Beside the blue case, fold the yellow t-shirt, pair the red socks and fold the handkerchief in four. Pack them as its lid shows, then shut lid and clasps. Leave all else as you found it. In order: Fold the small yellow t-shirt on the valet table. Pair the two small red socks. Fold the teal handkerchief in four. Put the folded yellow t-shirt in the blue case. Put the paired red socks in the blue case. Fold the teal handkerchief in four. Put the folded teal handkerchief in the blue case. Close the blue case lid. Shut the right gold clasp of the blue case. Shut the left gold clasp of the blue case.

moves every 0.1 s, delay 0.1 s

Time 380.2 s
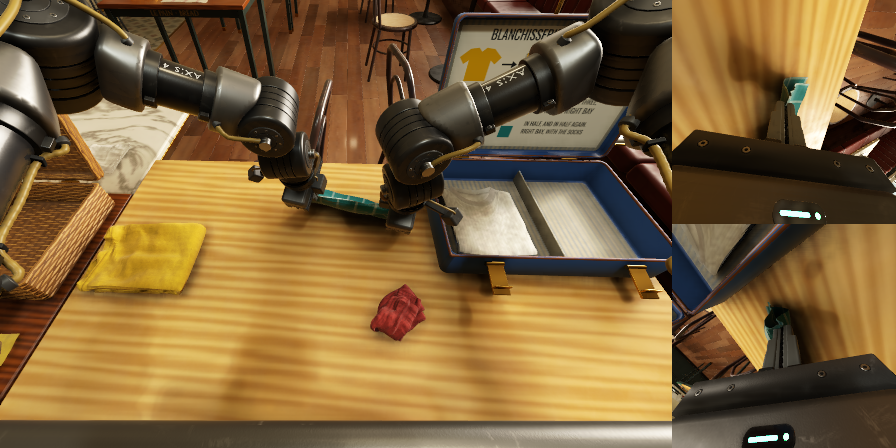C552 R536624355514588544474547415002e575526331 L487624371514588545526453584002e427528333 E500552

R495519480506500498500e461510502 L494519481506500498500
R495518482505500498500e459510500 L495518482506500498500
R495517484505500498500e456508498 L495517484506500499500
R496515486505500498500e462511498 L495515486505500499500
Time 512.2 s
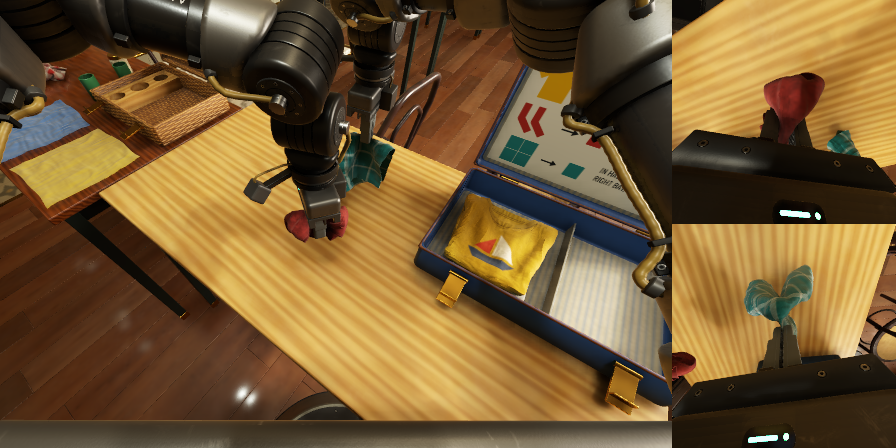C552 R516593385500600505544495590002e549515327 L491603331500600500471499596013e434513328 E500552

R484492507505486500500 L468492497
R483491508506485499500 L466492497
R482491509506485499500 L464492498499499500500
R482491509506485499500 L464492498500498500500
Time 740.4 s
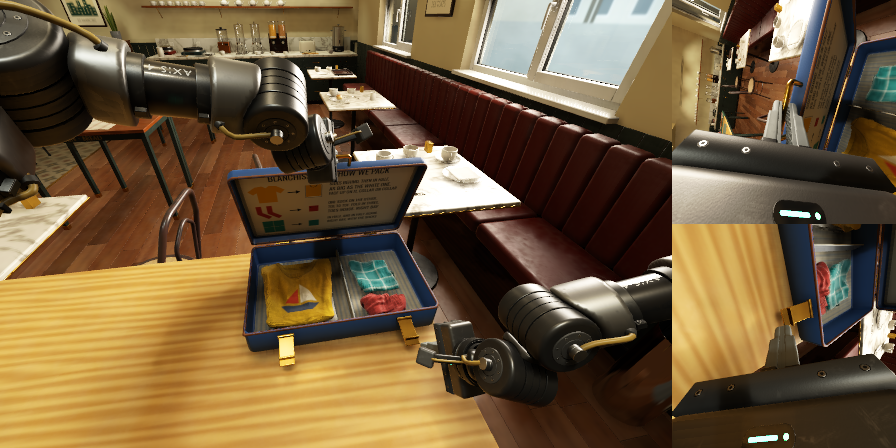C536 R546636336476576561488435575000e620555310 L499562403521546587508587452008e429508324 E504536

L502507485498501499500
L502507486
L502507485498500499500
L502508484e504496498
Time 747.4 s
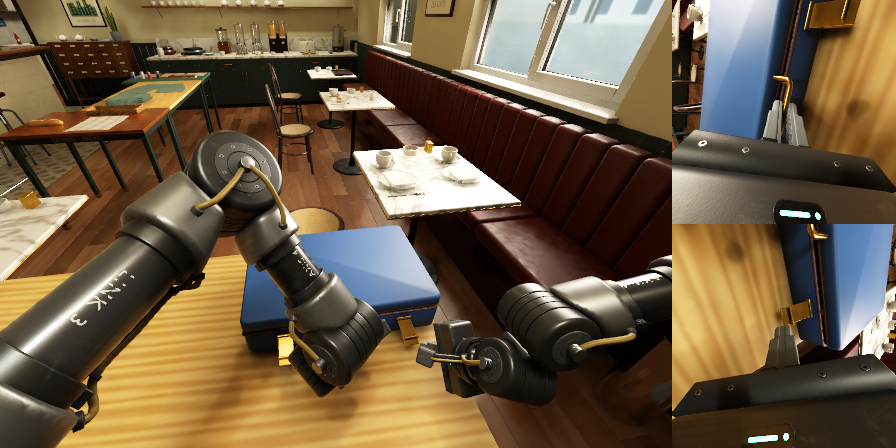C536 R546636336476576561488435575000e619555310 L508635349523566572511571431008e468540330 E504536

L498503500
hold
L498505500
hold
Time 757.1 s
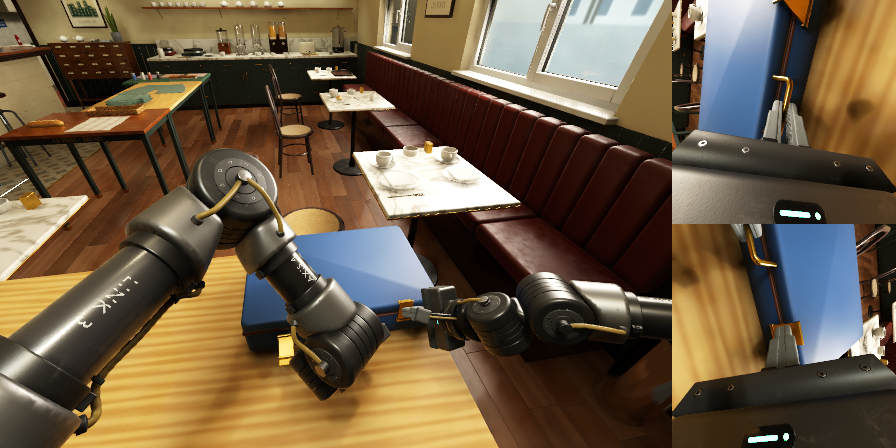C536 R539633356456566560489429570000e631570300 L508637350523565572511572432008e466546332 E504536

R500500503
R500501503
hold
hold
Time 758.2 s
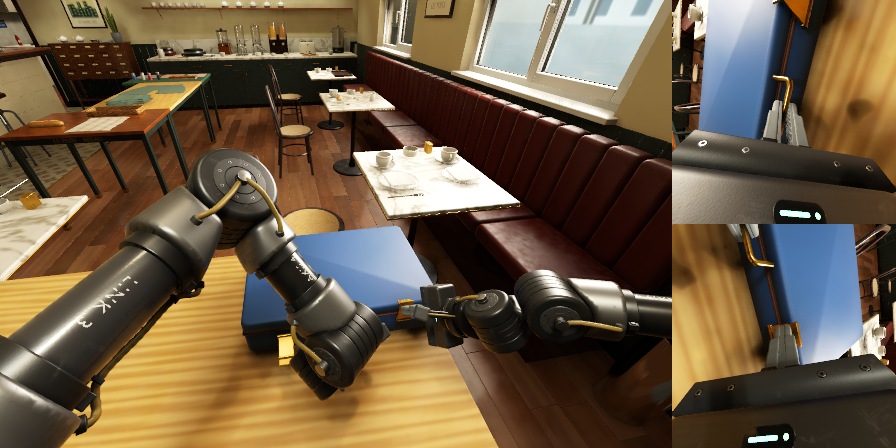C536 R539633357456566560489429570000e630570301 L508637350523565572511572432008e466546332 E504536

R500501505
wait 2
R500501502 L498505500498500501514
R500501499 L498504500
R501500497
R501499495500500500510 L498503499
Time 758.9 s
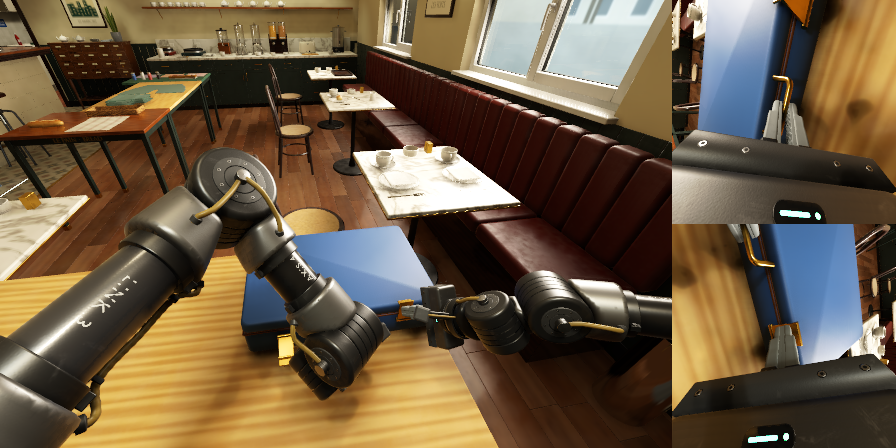C536 R539633356456566560489429570000e631570300 L507637349523566572511572431014e466545332 E504536

R502498493500500500506e503495498 L499498496
R503497492500500500507 L499494493
R503496493 L498492490
R503496494500500500506 L496492488499500501496
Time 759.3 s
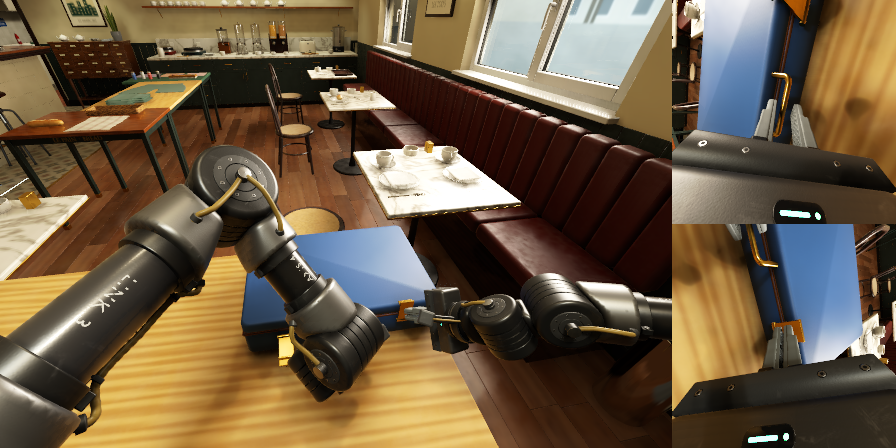C536 R540632353456566560489429570004e632568299 L507636347522566571510571430022e467544331 E504536

R503496495 L491500481495498502500e519485490
R503496494500500500504 L486509474491495504494e523487488
R504495493 L483513471490494505496
R506493494499501499507 L483513472490495505494
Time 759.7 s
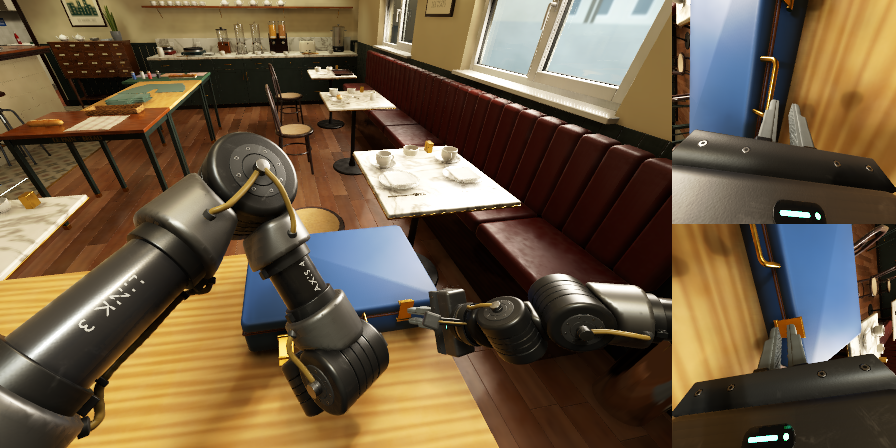C536 R542630351456566560489429570010e634567297 L503637339517573566511566425013e473539328 E504536

R506491494498501499500 L482513476491496504500
R507490494497501498510 L482512481493496504500
R509488494496501498500 L482511487495497503500
R510486494496501498509 L483509492
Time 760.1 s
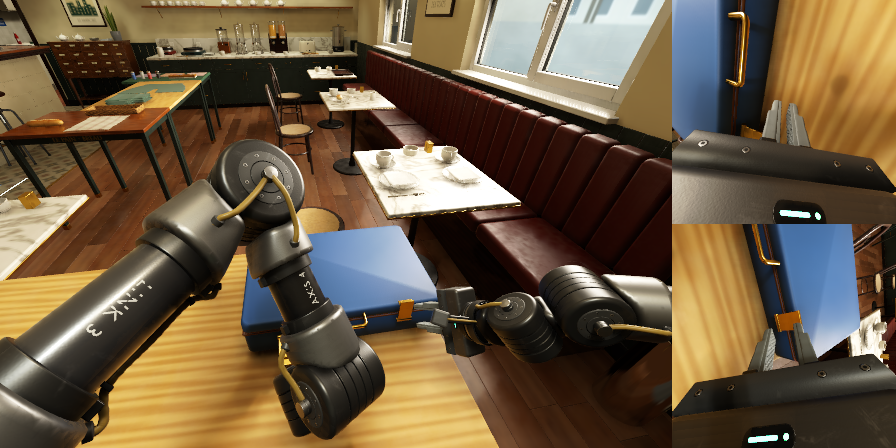C536 R545626348458569559489432572027e635562296 L496642330509581558512557419009e476541327 E504536

R510486494496501497500 L482509496
R508486495496501497507 L480509497499500500497
R507487496495501497500 L479508498
R508487498495502497507 L479507499
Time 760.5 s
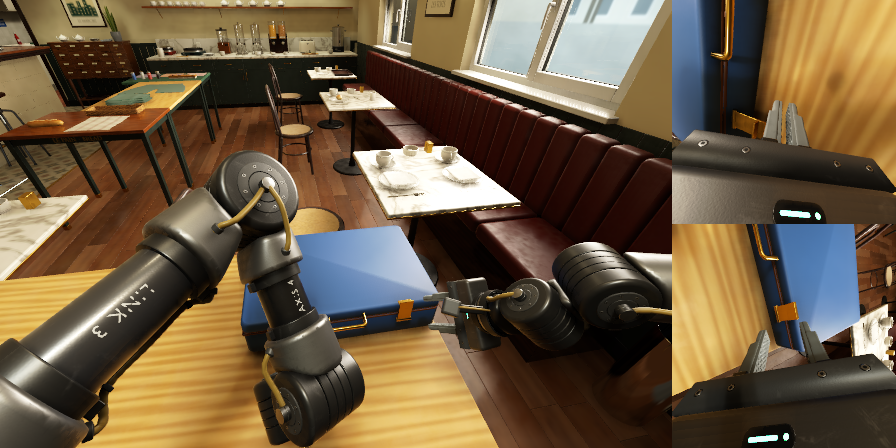C536 R549620346461574556488436576043e636554296 L488646328508582557512556418003e473545329 E504536

R508487498496502497500 L481506499500500500497
R507487499496501498505 L484506500
R506488499496501498500 L487505500
R506488500496501498506 L490504500
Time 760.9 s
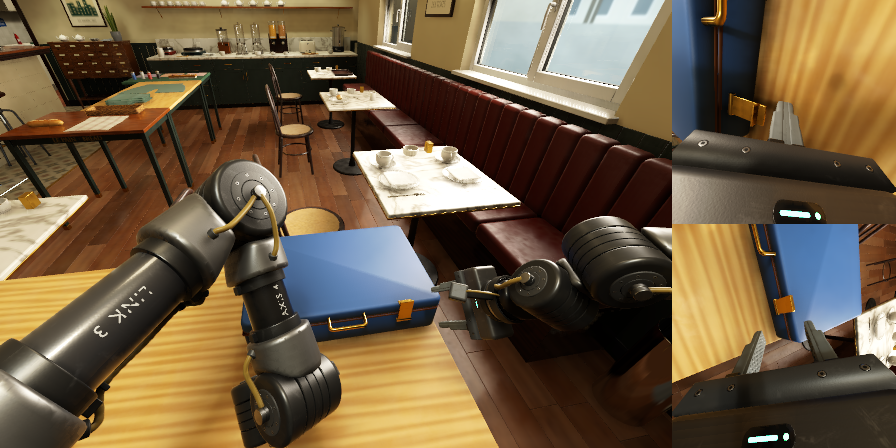C536 R552615345465578551487442580055e635546296 L480648328508582557512556418000e469548331 E504536

R506487500496501497500 L491504500
R507487501496501497505 L492504500
R506487502496502497500 L493503501
R506488502496502498504e495482500 L494502501e500501500
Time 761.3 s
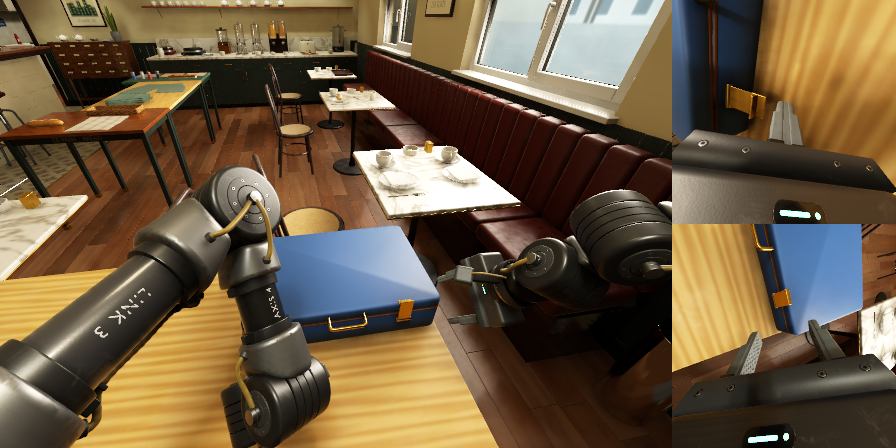C536 R555610346469582548487447584066e634540296 L477650328508582557512556418000e466551332 E504536

R505488502495501497500 L495502501
R505488502495501497500 L497501501
R503492502
hold
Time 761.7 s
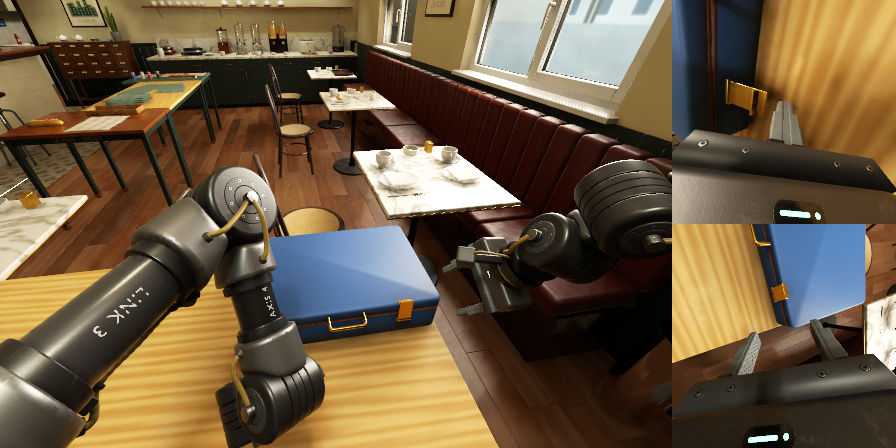C536 R557604346473586543487453587070e632533296 L475651328508582557512556418000e465551332 E504536

hold
hold
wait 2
R500499499 L500501500
R500499498
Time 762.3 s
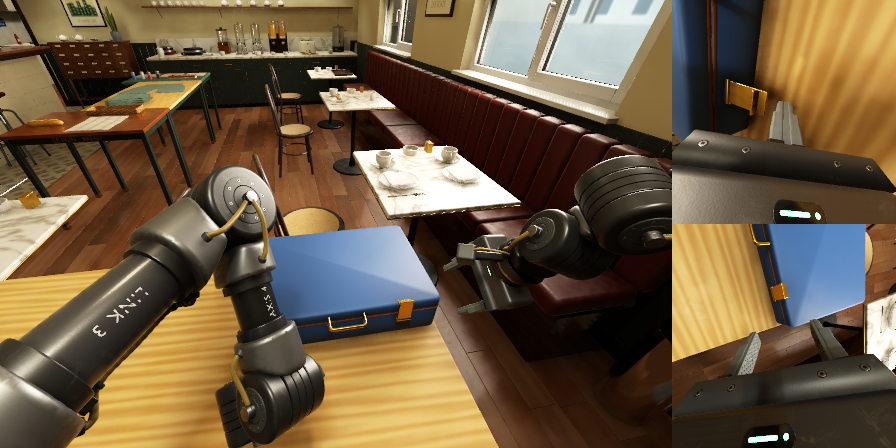C536 R557604347473586542487453587070e632532296 L475651328508582557512556418000e465551332 E504536

hold
hold
hold
L500501501501500500500
L501501503
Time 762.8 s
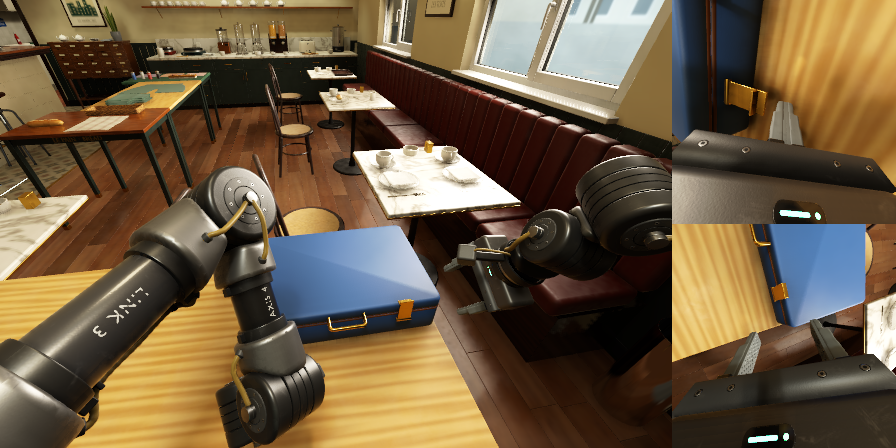C536 R557604346473586543487453587070e632532296 L475651328508582557512556418000e465551332 E504536

R500500500 L502501505501499500500
L501501506502499499500
L501502506
L500502505
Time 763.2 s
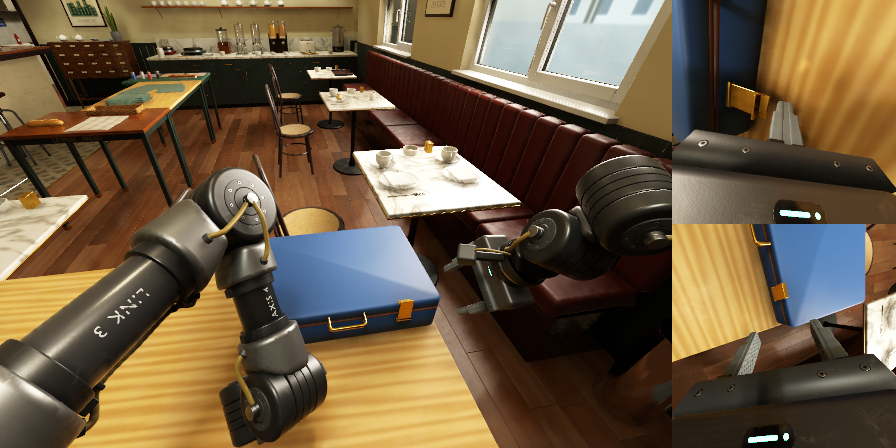C536 R557604346473586543487453587070e632532296 L475651330508581558513557419000e465552332 E504536

L499501506
L499499504
L499496502
L500494499
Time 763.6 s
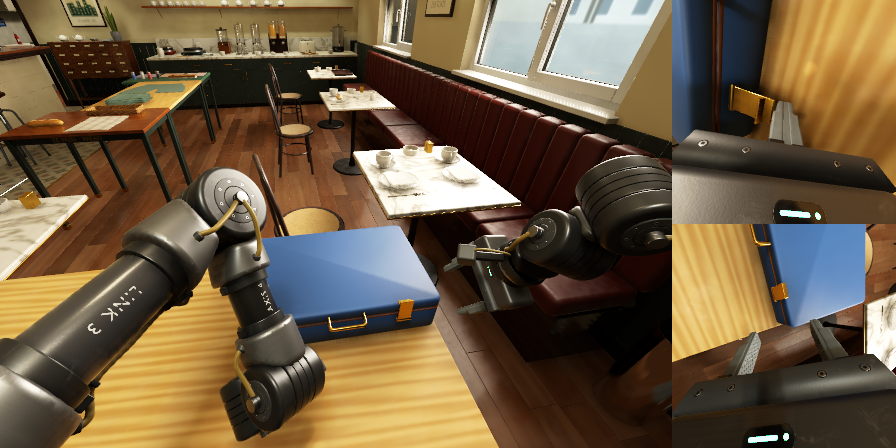C536 R557604346473586543487453587070e632532296 L475652332508580559513558419000e461552334 E504536

L500493499
L500493500
L500494500
L500494500
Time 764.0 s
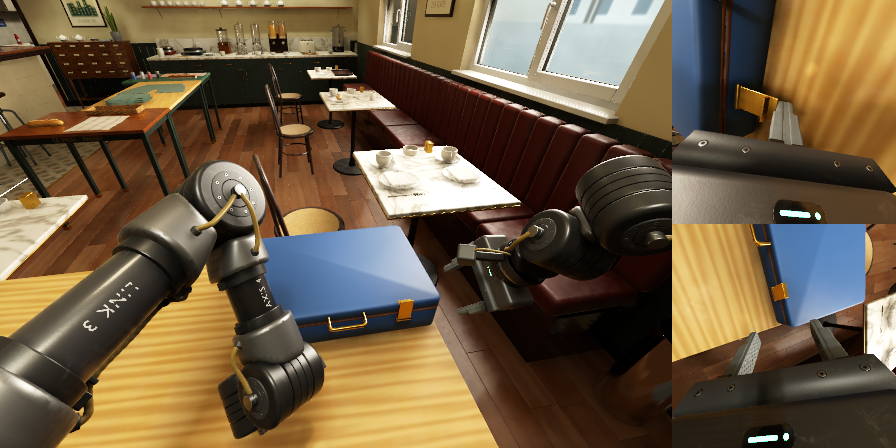C536 R557604346473586543487453587070e632532296 L475649332508581559513558419000e461549333 E504536

L500494501
L500494501
L500494501
L499494502501500500500
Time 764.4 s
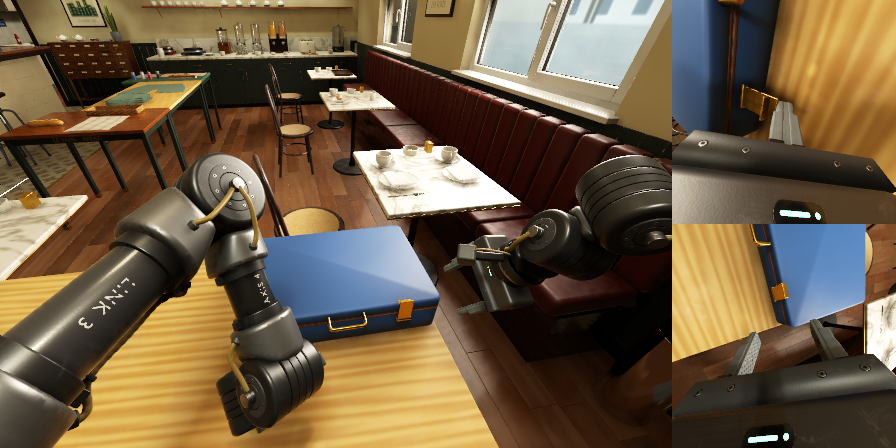C536 R557604346473586543487453587070e632532296 L475647332508581559513557419000e461547333 E504536

L499494503
L499494503502500501500
L499494504
L499494504e508491496
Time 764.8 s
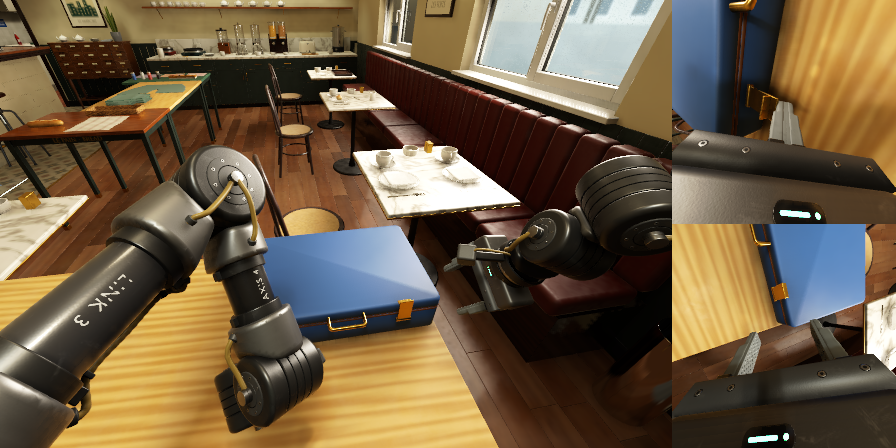C536 R557604346473586543487453587070e632532296 L475644332508580559513558420000e463544333 E504536

L499494504501500500500e507489496
L499495505502500500500e508491496
L499495504e505492497
L500494504501500500500e503491497
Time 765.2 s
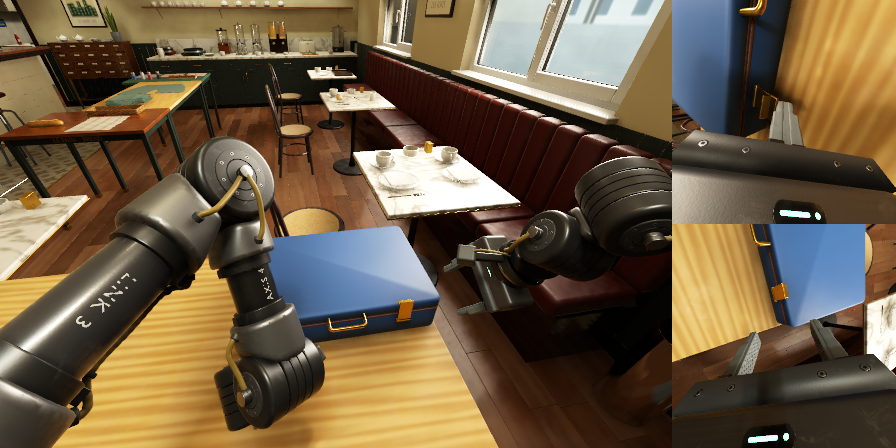C536 R557604346473586543487453587070e632532296 L475642333508579561513560421000e466541331 E504536

L500494503501500500500e503492497
L499495503
L499495504501500501500
L499494504
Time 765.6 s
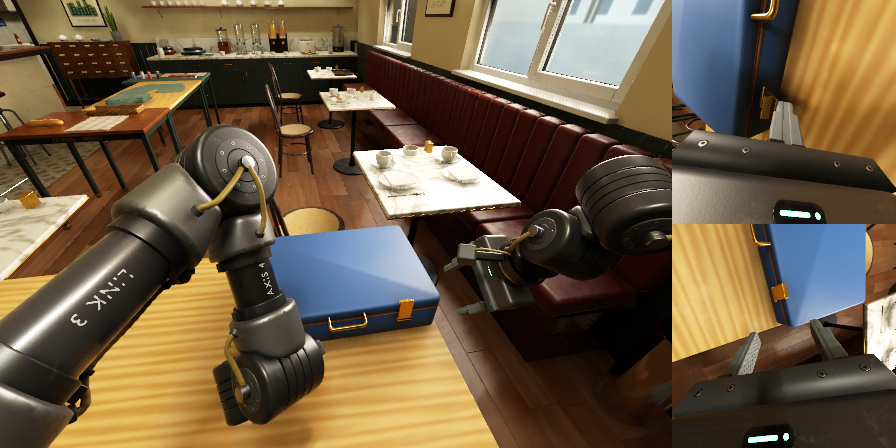C536 R557604346473586543487453587070e632532296 L475639335508578562513561422000e466537330 E504536

L499495504502500500500
L499495504
L499495504501500500500
L499495505501500500500
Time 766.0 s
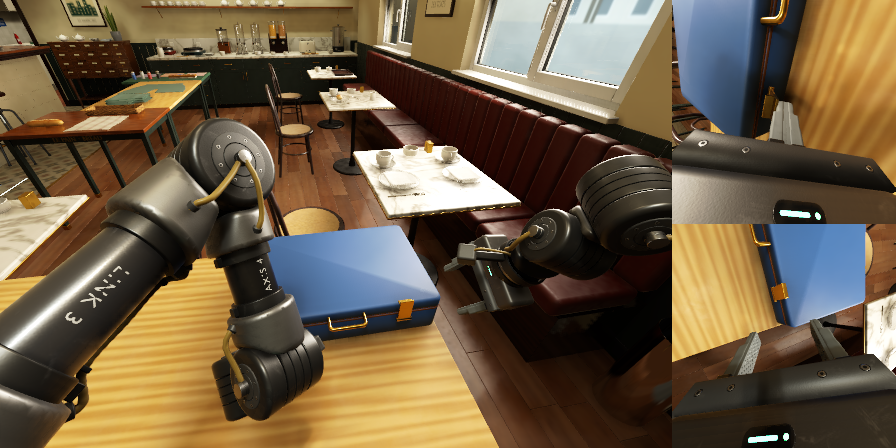C536 R557604346473586543487453587070e632532296 L475637336507577564512563423000e466535330 E504536

L499496505502500500500
L499496505
L499496505502500501500
L499496505
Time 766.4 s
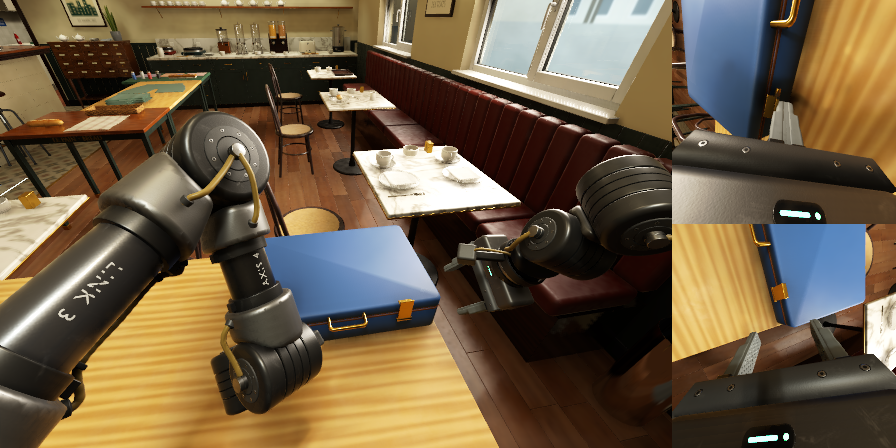C536 R557604346473586543487453587070e632532296 L474636338507576565512564424000e465534330 E504536

L499497505502500500500
L499497506
L499497506502500500500
L499497506
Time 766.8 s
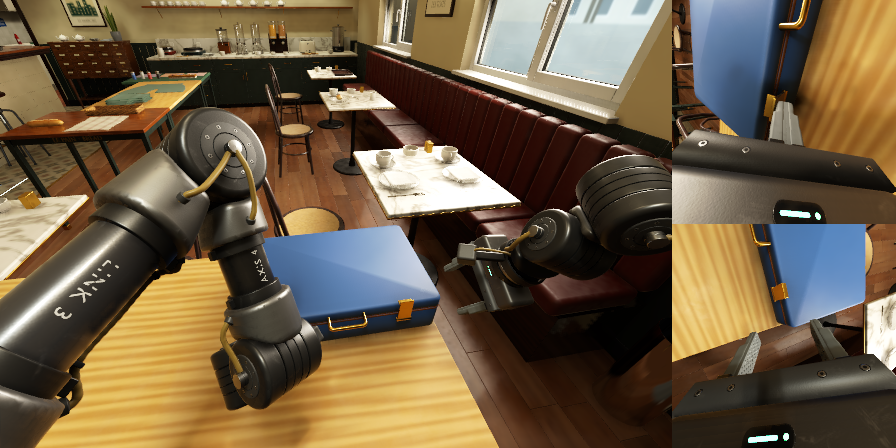C536 R557604346473586543487453587070e632532296 L474634341507574567512566426000e464533330 E504536

L499498505501500501500
L499499505
L499499505
L499499504
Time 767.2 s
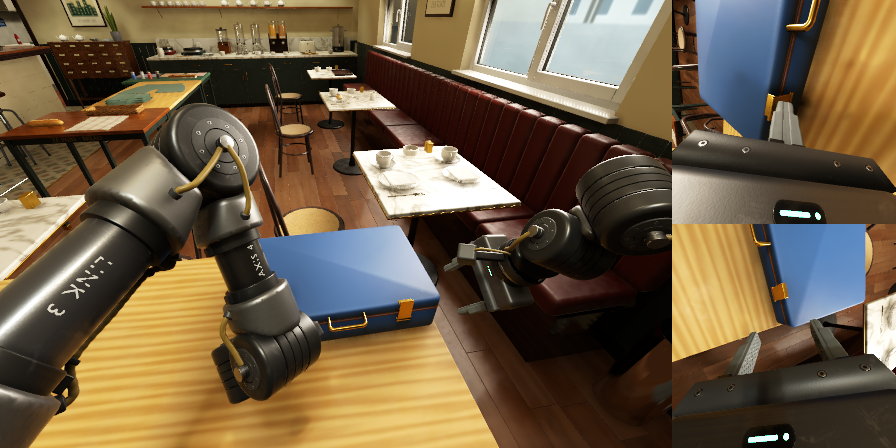C536 R557604346473586543487453587070e632532296 L474633343506573568512567427000e462532330 E504536

hold
L500499502
L500499502
L500499502
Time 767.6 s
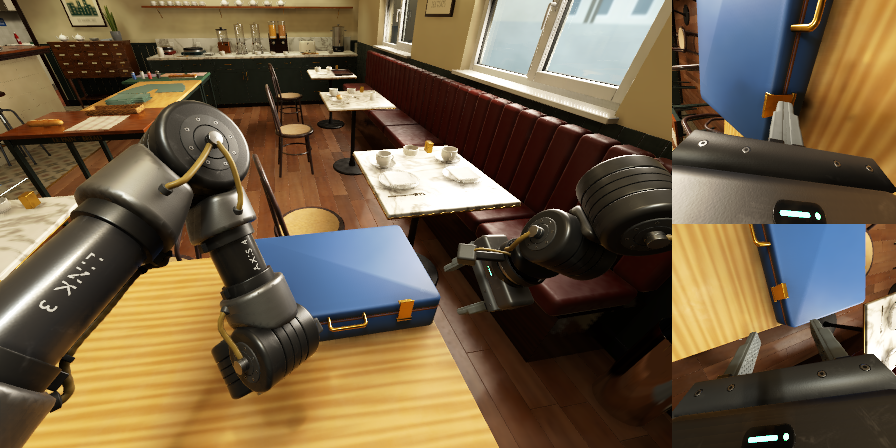C536 R557604346473586543487453587070e632532296 L474633344506573568511567427000e459532331 E504536

L500500501
L500500502
hold
L499500502
